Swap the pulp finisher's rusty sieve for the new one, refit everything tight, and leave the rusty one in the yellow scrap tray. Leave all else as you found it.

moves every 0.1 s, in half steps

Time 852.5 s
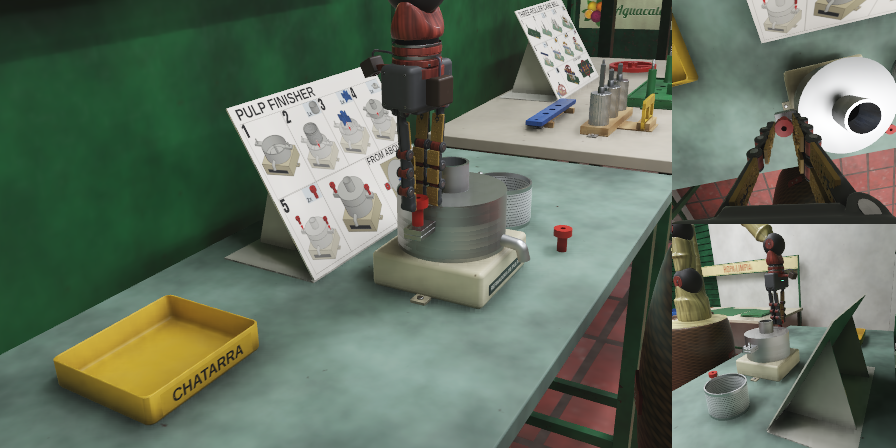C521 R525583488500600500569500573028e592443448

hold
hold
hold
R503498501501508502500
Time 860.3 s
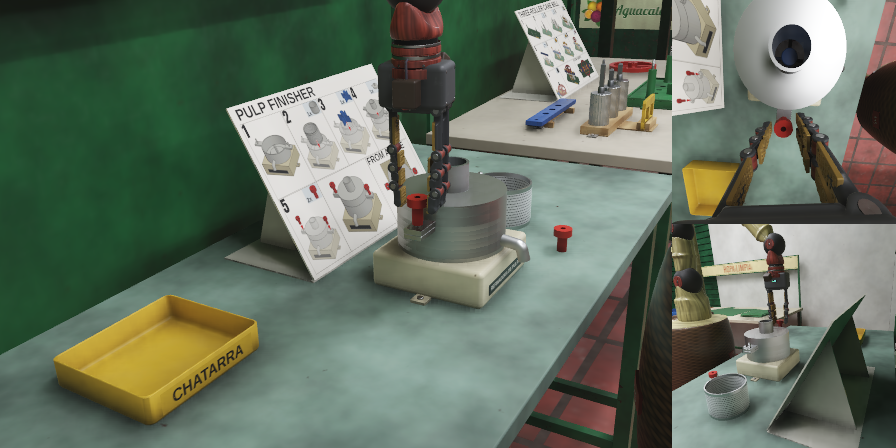C521 R525583488501600500585500447039e591443449

R503498501501618502500
R502498499501618502500
R504498499500616500500
R504496499500616500500
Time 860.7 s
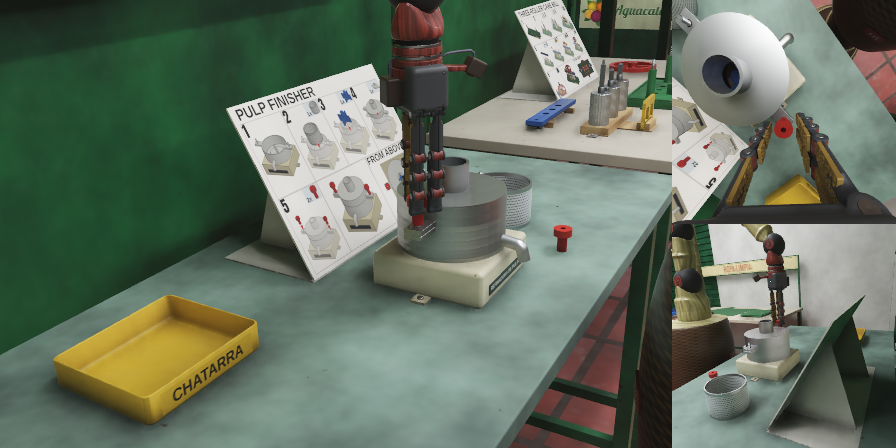C521 R525584488500600500518500402039e592443449

R502498499500616500500
R502498499500616500500
R502498499500616500500
R502496499501616502500
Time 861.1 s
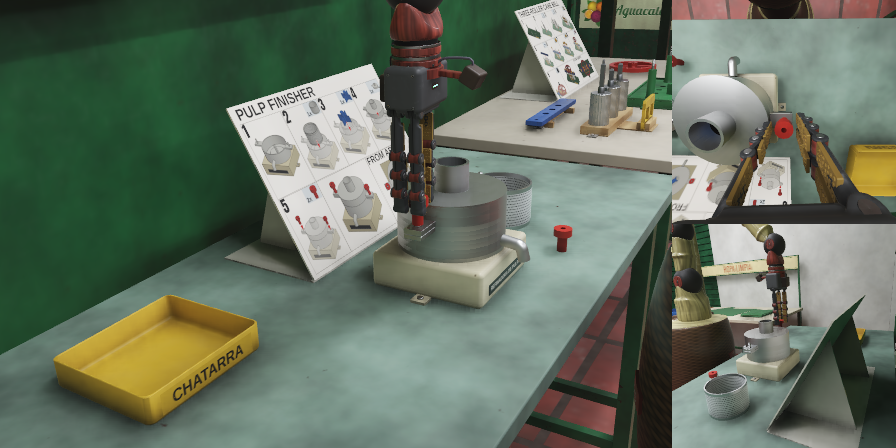C521 R525584488501600500439501421039e591443449

R502496499501616502500
R504496499500616500500
R502498499500618500500
R502498499501618502500
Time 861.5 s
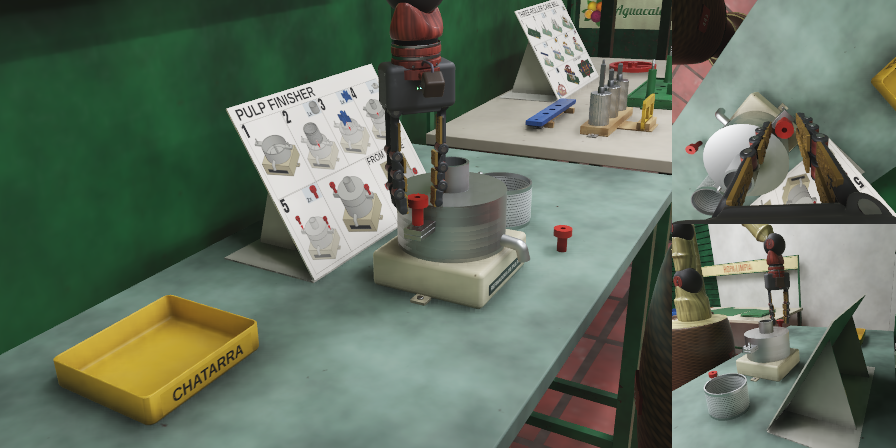C521 R525584488501600500400501492039e591443449

R502498499501616502500
R504496501500616500500
R503496501500616500500
R502498499501614502481
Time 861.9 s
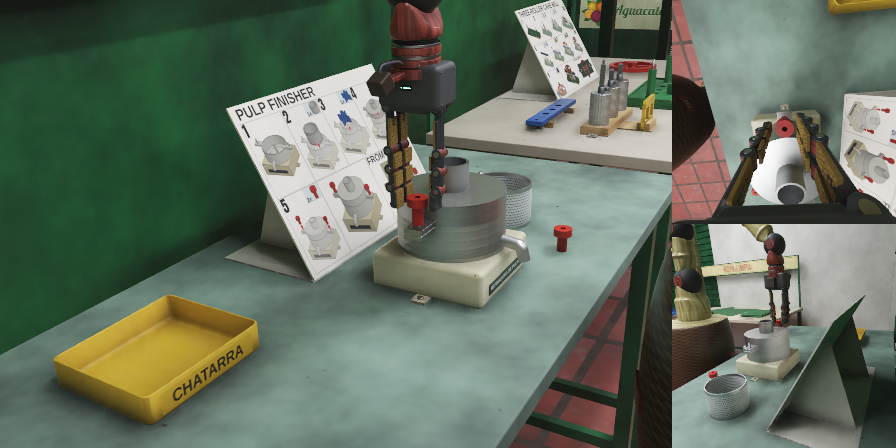C521 R525584488501600500426500568039e591443449

R502498499501606502500
R502496499501590502500
R502496499500556500500
hold
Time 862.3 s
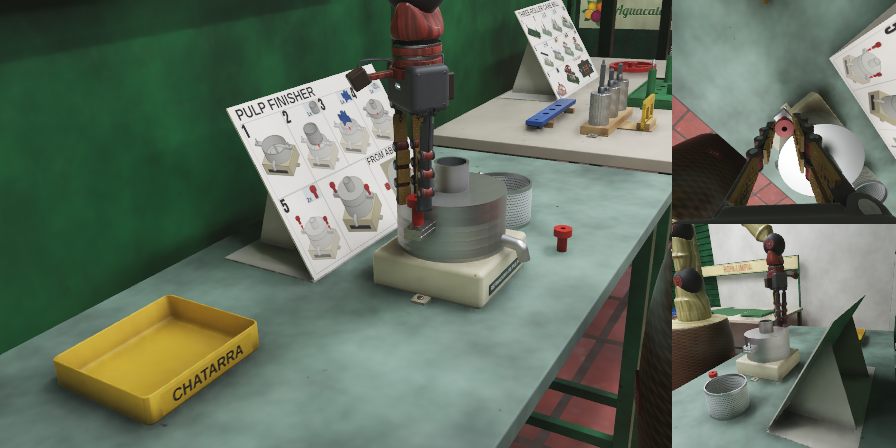C521 R525584488501600500471500596028e592443449

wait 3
R502498499500500500490
hold
hold
R502498499500460500500
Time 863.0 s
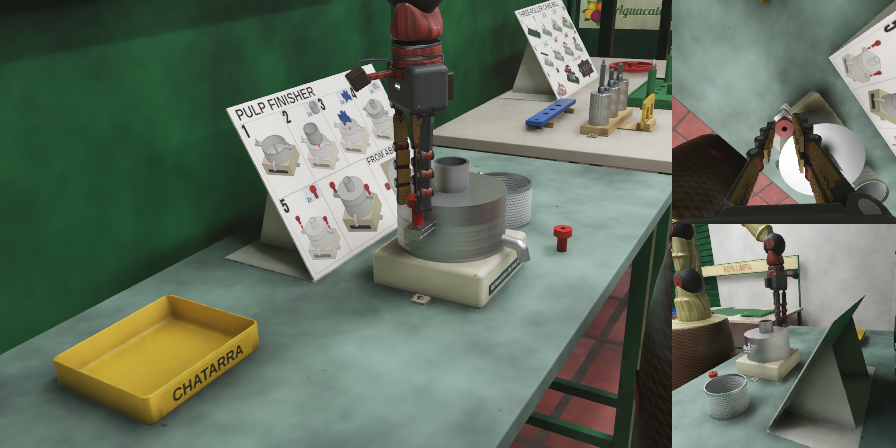C521 R525584488501600500471500596027e592443449

R502498499500420500500
R502498499500396500500
R502498499500390500500
R502498499500384500500
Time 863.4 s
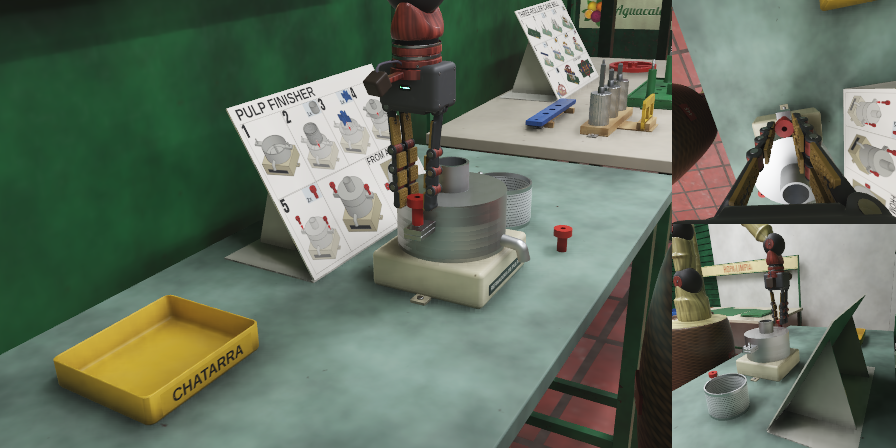C521 R525584488500600501425500566027e592443449

R501498497499382498500
R501498497499384498500
R503498497499384498500
R503498497499384498500
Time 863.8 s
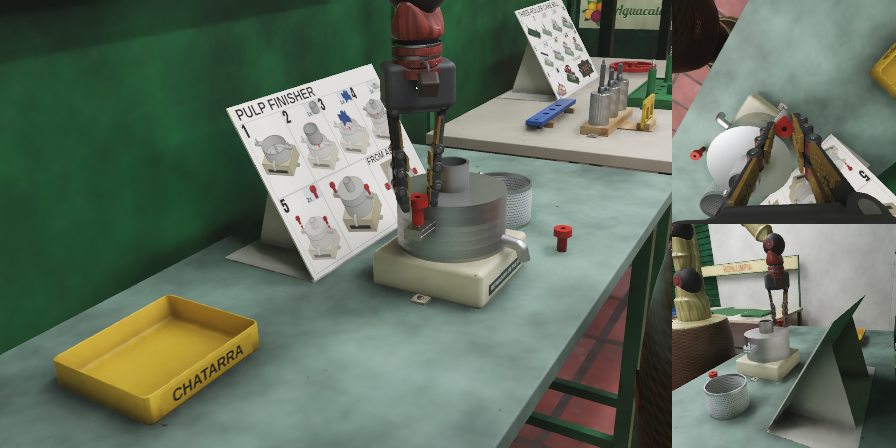C521 R525583488500600501402500479027e592443449

R503498497499382498500
R503498497499382498500
R503498497501384497500
R503498497501384497500
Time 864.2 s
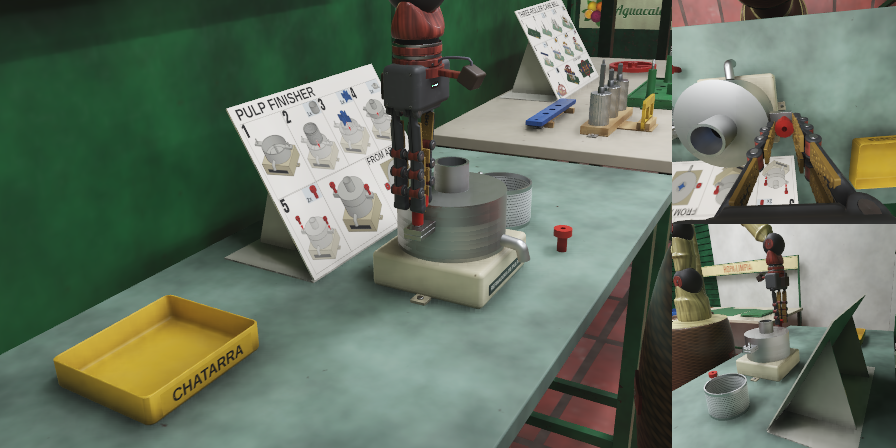C521 R525583488499600500450500414027e592443449

R505498496501384497500
R505498496501384497500
R505498496501382497500
R506498498501382497500
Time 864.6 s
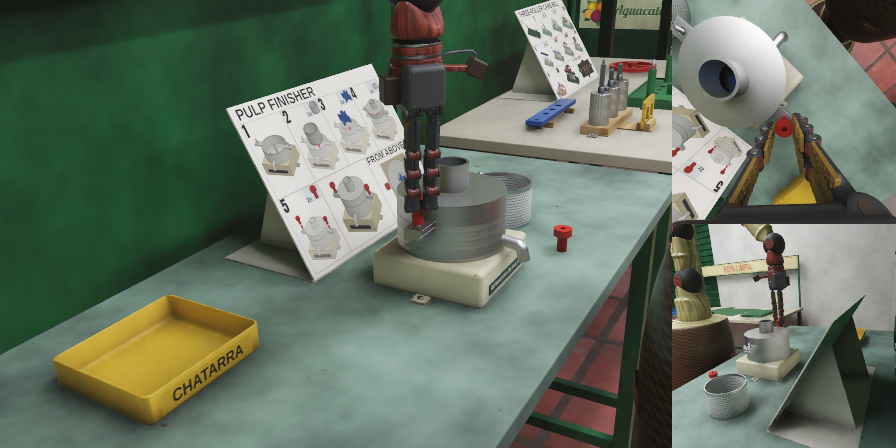C521 R525583488499600500519500402027e592443449

R506498498501384497500
R506498498502384499500
R506498498502382499500
R506500498502382499500
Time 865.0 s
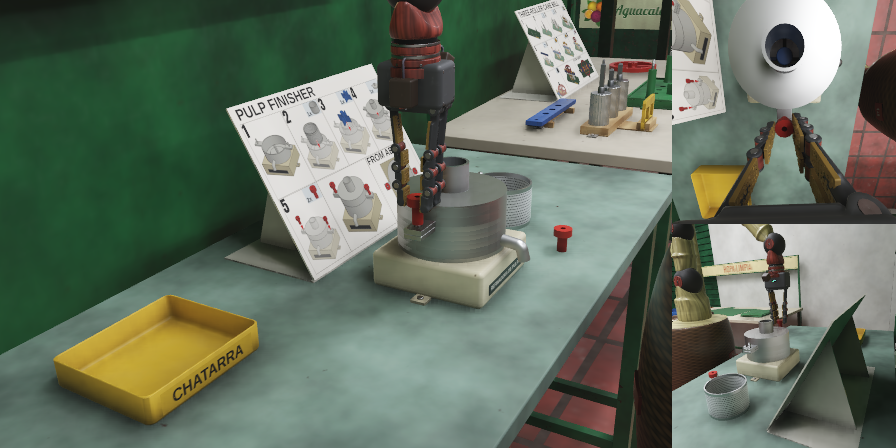C521 R525583488500600499591500458027e592443449

R506500498502384499500
R504500501502384499500
R504500501502384499500
R504500501500394500500
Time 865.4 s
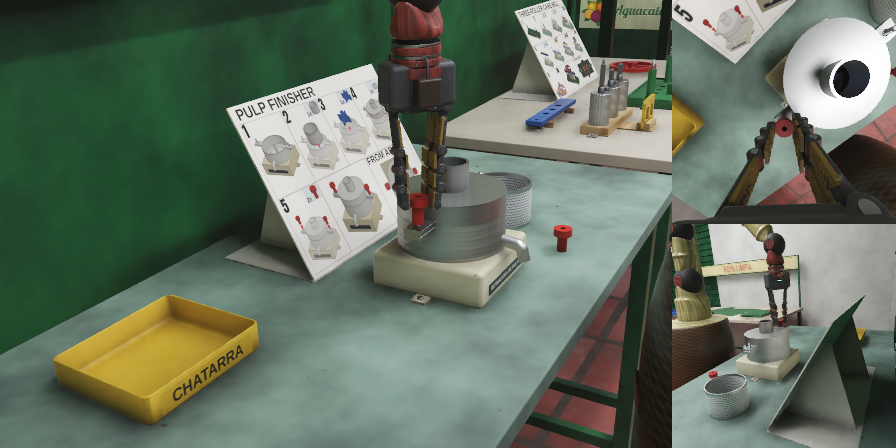C521 R525583488500600500596500528027e592443449

R504500501499410498512
R504500501499444498500
Re489496504
hold
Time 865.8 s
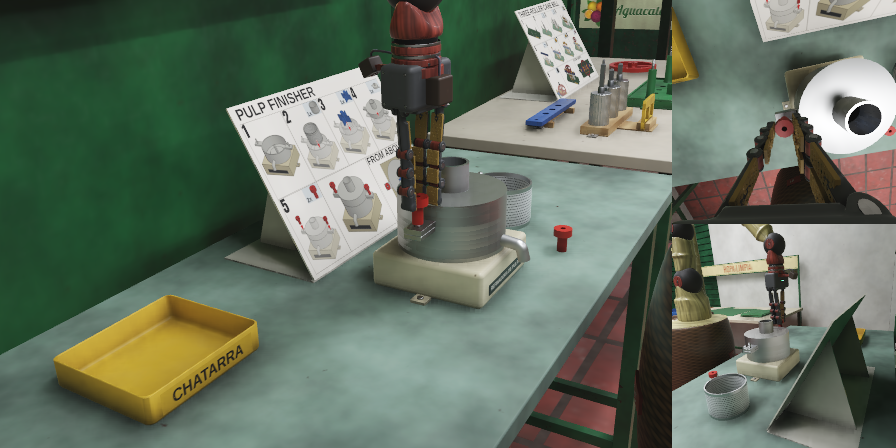C521 R525583488500600500568500573029e592443449

R503498501
hold
R502496499503506501500
R502496499503538501500
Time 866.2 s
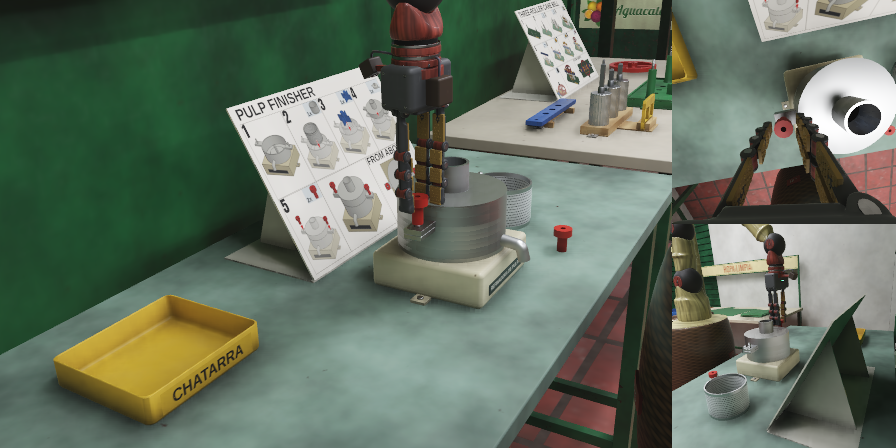C521 R525584488501600500568500573039e591443449

R502496499500576500500
R502496499500602500500
R502498499501612502500
R502498499501616502500
